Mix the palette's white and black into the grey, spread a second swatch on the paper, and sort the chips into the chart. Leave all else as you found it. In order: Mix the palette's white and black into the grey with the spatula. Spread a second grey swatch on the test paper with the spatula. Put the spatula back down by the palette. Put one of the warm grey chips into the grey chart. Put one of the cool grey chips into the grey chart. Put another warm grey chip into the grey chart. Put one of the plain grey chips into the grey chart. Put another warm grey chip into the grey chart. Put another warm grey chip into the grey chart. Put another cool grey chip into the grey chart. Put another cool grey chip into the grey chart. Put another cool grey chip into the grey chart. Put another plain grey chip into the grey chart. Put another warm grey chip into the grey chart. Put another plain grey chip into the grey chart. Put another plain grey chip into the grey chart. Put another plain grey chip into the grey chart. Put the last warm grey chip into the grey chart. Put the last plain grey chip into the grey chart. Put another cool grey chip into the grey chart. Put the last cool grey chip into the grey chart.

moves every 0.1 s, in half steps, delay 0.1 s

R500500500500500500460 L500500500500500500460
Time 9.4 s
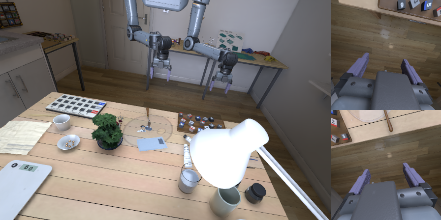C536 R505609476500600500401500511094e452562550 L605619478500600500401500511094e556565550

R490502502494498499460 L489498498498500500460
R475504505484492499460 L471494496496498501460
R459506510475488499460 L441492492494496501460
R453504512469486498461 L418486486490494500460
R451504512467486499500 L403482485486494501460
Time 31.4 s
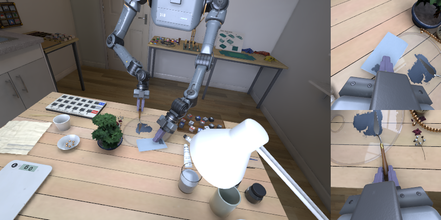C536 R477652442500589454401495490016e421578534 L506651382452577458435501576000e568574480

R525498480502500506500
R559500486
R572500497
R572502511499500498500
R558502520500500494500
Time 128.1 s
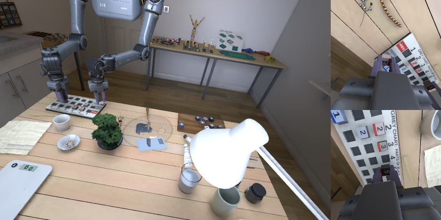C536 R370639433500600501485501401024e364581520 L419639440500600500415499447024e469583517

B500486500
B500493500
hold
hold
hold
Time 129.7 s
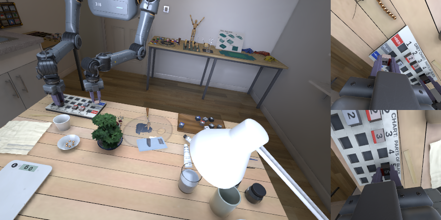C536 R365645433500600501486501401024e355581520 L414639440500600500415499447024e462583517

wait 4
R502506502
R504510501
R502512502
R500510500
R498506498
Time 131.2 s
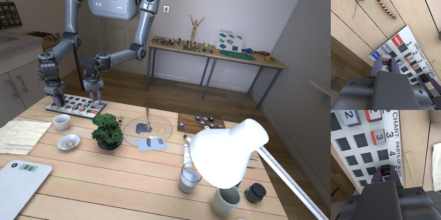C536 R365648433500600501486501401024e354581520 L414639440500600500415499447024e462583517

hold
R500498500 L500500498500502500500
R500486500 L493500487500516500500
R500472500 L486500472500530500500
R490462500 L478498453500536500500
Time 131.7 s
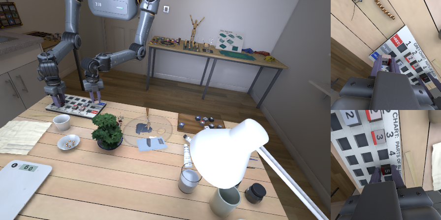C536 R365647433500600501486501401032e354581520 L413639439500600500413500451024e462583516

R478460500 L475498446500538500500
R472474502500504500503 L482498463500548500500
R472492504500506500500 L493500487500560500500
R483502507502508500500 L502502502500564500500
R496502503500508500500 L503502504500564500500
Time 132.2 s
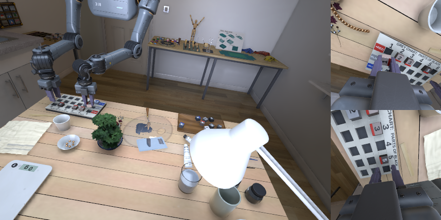C536 R360639433500600500484500401032e356581521 L409639429500600500400500494024e457577506

R502500498500508500500 L502500500500562502500
R500498498500508500500 L500500498500562502500
R500498500500506500500 L500498500500564500500
R500500500500506500500 L500498500500564500500
R500500500500508500500 L500500500500562500500
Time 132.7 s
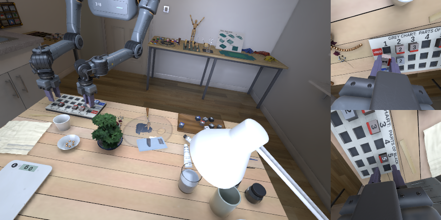C536 R359639434501600501476501403035e356582522 L409639430499600500415499553024e458577504

R500500500500508500500 L500500500500564500500
R500500500500508500500 L500500500500564500500
R500500500500508500500 L500500500500562500500
R500500500500506500500 L500500500500562500500
R500500500500506500500 L500500500500564500500
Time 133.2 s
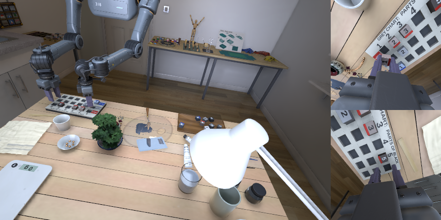C536 R359639434501600501469501405035e356582522 L409639430499600500462500593024e459575500

R500500498500508500500 L500500500502564500500
R500500500500508500500 L500502498502558500500
R500500500500508500500 L496512489500536500500
R500500500500508500500 L492522481
R500500500500506500500 L495526485
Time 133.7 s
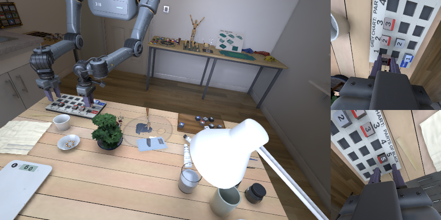C536 R359639434501600501462501407035e356582522 L409641429500600501514499599024e459570493

R500500500500506500500 L499524494
L500516500
hold
hold
hold
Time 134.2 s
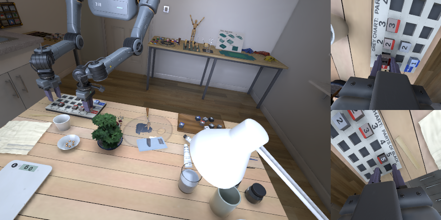C536 R359639434501600501458501409035e356582522 L408646427500600501515499599024e460568490

hold
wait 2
L500504500
L502510502
L502512500
L500510500
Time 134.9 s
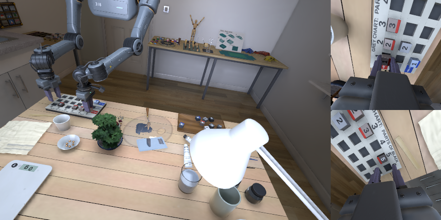C536 R359639434501600501459501409035e356582522 L408647427500600501514500599024e460568490

L500510502
hold
hold
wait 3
L501506506
L502504508500498500500
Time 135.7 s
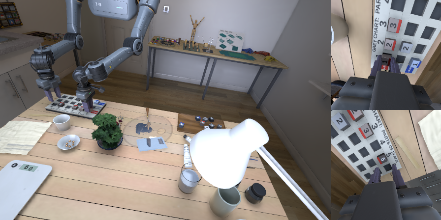C536 R359639434501600500459501409035e356582522 L408647427500600500514500599024e460568490

hold
hold
L502502502
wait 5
L496506501
L494508501
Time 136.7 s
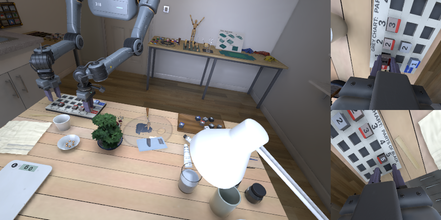C536 R359639434501600501459501409035e356582522 L408647427500600500514500599024e460569490

L495512503
L497516505
L501516504
hold
hold
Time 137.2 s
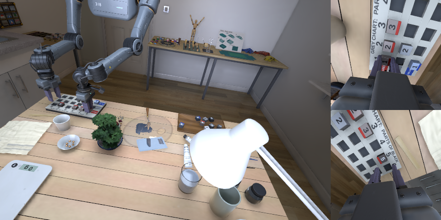C536 R359639434501600501459501409035e356582522 L407648427500600500514500599024e460568490

L500504500500500500510
L500504500500500500508
hold
hold
hold
hold
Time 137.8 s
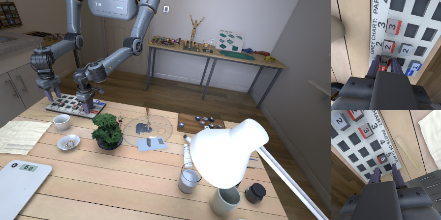C536 R359639434501600501459501409035e356582522 L407649428500600501514499599034e459568490

L500496500
L500482500
R502500500 L502468502500498500505
R518500498 L517464505500484500500
R538500496 L539468511500470500500
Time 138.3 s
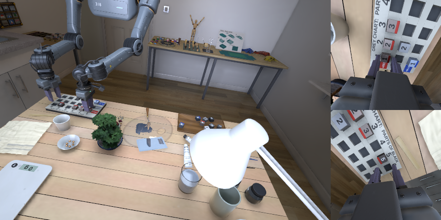C536 R360639434501600501458501409035e356582522 L408644428500600500511500599033e460569491

R566500495 L571482516500464500500
R589500494 L592496520500462500500
R600500492 L602502522502462500500
R600502492 L601502524502462500500
R596500493 L597502523500464498500
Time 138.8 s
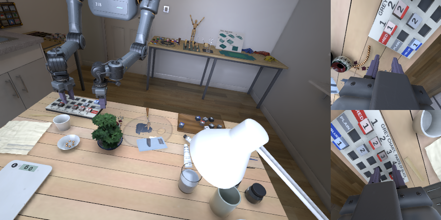C536 R381639432501600501459501409035e361580520 L430641433499600501477499597037e466579505

R591500494 L590500523500464498500
R568500494 L569500517500462500500
R542500496 L541500510500466500500
R518500496 L517500505500480500500
R506500499
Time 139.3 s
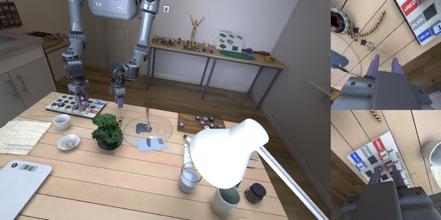C536 R400639431500600501458501409035e368577514 L449640437499600500446500584037e469584518

hold
hold
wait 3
B500502500
B500506500
B500511500
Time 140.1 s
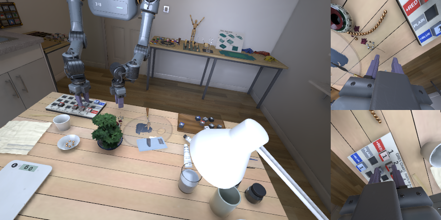C536 R400639431501600501459501409035e368577514 L449641437499600500445500584037e469584518

L504500499 B500517500
B500523500
B500528501
B500533501
B500539500
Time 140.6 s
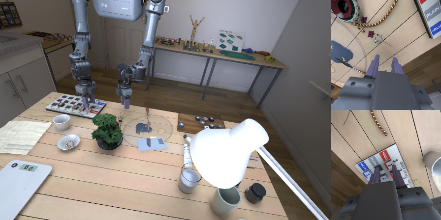C536 R411639429501600501459501409035e379577513 L459641436499600500445500584037e480584517

B500544500
B500548501
B500552501
B500555501
B500559501
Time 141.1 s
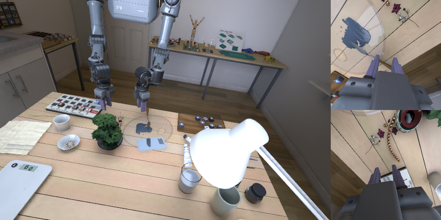C536 R436639427501600501459501409035e404577510 L485641434499600500445500584037e505584515

B500562501
B500565500
B500567501
B499569501
B499571501
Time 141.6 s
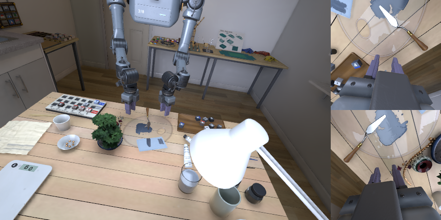C536 R476639423501600501459501409035e447577506 L524641430499600500445500583037e548584511

B500572501
B500572501
R500498498 B500571501
B500571501
B500570501
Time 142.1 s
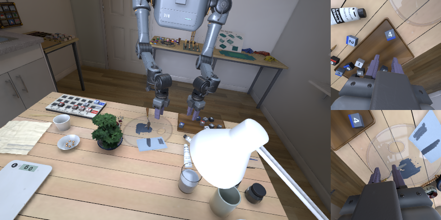C536 R512639419501600501459501409035e479577502 L561641426499600500445500583037e580584508

B500568501
B500566501
B500564500
B500562500
B500559501
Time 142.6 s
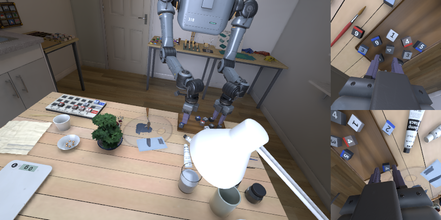C536 R550639416501600501460501408035e517577499 L599641423499600500444500583037e618584504

B500555501
B500550501
B500546501
B500542500
B500537500
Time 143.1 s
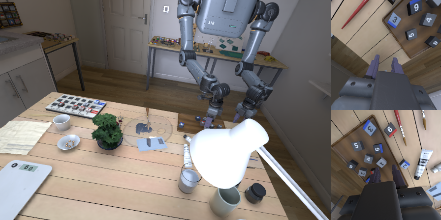C536 R581639413501600501460501408035e547577496 L629641420499600500444500583037e648584502

B500532501
B500526501
B500521500
B500515500
B500510500
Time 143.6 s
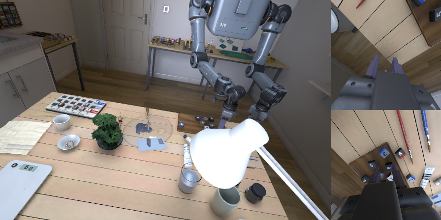C536 R598639411501600501460501408035e564577494 L646641419499600500444500583037e665584500

hold
hold
hold
hold
hold
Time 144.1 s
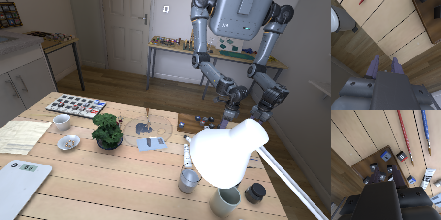C536 R600639411500600501460501408035e567577494 L648641419499600500444500583037e667584500

hold
hold
hold
R487512498500502500500
R473524497498504502500 L500500500500500498500
R463532499498506502500
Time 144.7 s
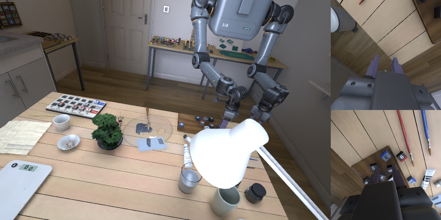C536 R599640411501600500460501409035e566577494 L649641419499600500444500583037e667584500

R465538498
R480536500500502500500
R494528499
R500518500
hold
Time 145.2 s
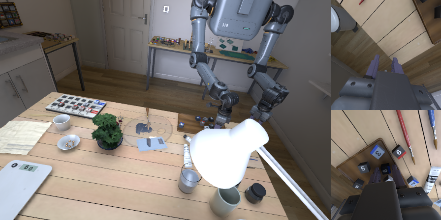C536 R592650410500600500457500410035e562577493 L649641419500600500444500583037e668584500

R500500500
R500500500500500500465
hold
hold
hold
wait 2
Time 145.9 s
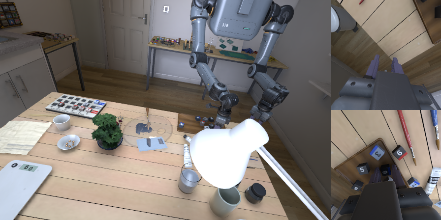C536 R592650410500600500457500410027e562577493 L649641419500600500444500583037e668584500

R500496500 L500500500500496500500
R500480500 L500500500500476500500
R498464500 L498500500500454500500
R490454502 L481500495500452500500
R476452502500502500500 L461498489500460500500
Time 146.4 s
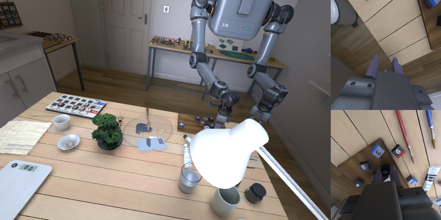C536 R592645411500600500457500410024e562578495 L648641419500600500426500568037e668585501

R444470504500514500500 L433496480500462500500
R416490509502526500500 L408498476500462500500
R399498513502530500500 L395496472498464500500
R396500511500532500500 L395496472498464500500
R400500510500532500500 L399496472500464502500
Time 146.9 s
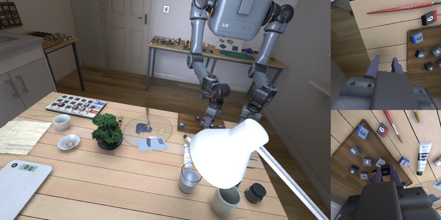C536 R575639412500600500443500418024e559581501 L628640413501600500408500540037e664582493

R406500509500530502500 L406496475500464502500
R428500507500530502500 L427496481498464500500
R456500504500530500500 L455498488500462500500
R482502503500530500500 L481500495500454500500
R496500501500528500500 L496500499498450500500
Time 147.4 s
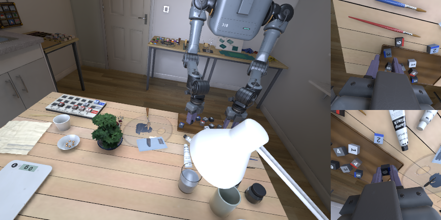C536 R553639415500600500421500439024e553583505 L606639407500600500400500505037e654574483

R500500500500518500500 L500500500498468500500
hold
L500500500
R502500500
hold
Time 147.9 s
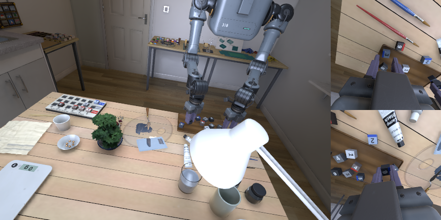C536 R552639415500600500413500450024e553583505 L606639407500600499402500481037e654575483

hold
hold
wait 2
L500512500500498500500
L500526500
L500536500500498500500
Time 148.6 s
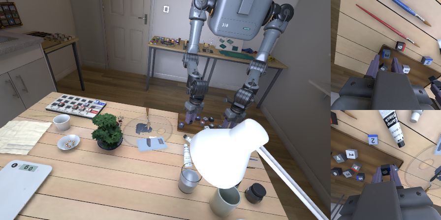C536 R553639415500600500413500450024e553583505 L606641407500600500402500480037e654575483

L500540498
L498534498
L498524500
L500514502
hold
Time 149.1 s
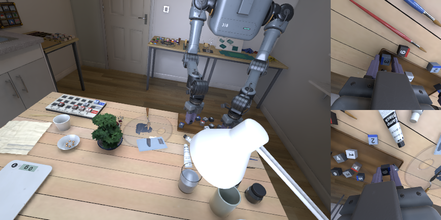C536 R553639415500600500413500450024e553583505 L606650407500600500402500480037e653573481

hold
L500500500500500500463
hold
hold
hold
hold
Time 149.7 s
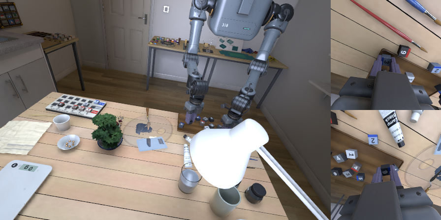C536 R553639415500600500413500450024e553583505 L606650407500600500402500480025e653573481

hold
R500500500500506500500 L500496500
R500500500500532500500 L500484500
R500500500500558500500 L500470500
R500500500500568500500 L506456501
R502500502500568500500 L515452505500496500500
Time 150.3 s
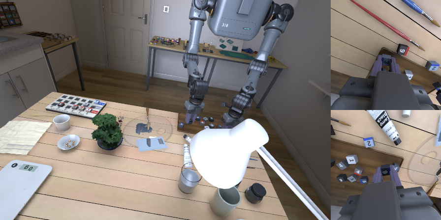C536 R553639415500600500404500472024e553583505 L606647407500600499402500480024e653574482

R512500512500556502500 L539466513502484500500
R527500528500544502500 L563486523502470500500
R547502546500538500500 L581498530500464500500
R562502562500536500500 L587502533500462500500
R567500567500536500500 L585502533500462500500
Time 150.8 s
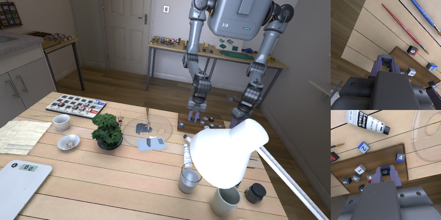C536 R558639420500600500403500523024e554585511 L619639412500600500408500461024e660581492

R562500562500536500500 L576500529500464500500
R547500546500536498500 L557500520502464500500
R530500529500538498500 L535500512502462498500
R514500512502550500500 L514500501500462498500
R504500501502564500500 L504500499500464500500
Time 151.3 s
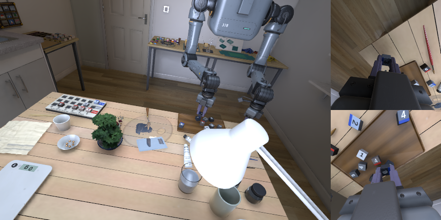C536 R573639435500600499417500556024e553587523 L637639419500600500428500431024e668585503

R500500498500570500500 L500500500500464500500
R500500500500570500500 L498500500500464500500
R500500500500570500500 L500500500500464500500
R500500500500570500500 L500500500500464500500
R500500500500572500500 L500500500500464500500
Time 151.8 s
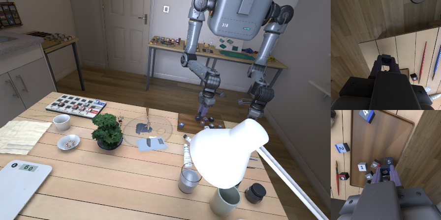C536 R574639435500600500469500595024e552587520 L637639419500600500457500410024e669585503

R498500500500566502500 L500500500500466500500
R500500500500540502500 L500500500500478500500
hold
hold
hold
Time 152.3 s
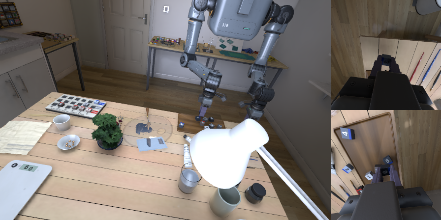C536 R574639435499600500514500599024e550586517 L637639418500600500480500402024e669585503

B500498500
B500495500
B500490500
B500484500
B500478499
